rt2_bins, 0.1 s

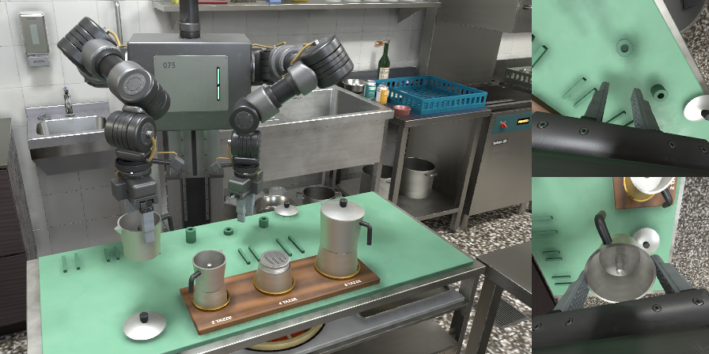R 661 -124 218, -1 0 -100, 91 41 -1, 87. L 405 128 89, 0 0 -100, -79 61 0, 34. Base. Camera 1546 -15 727, -90 16 -41, 16 99 3

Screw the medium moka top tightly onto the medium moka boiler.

0 128 128 128 128 128 128 78 128 128 128 128 128 128 177 128 128 140
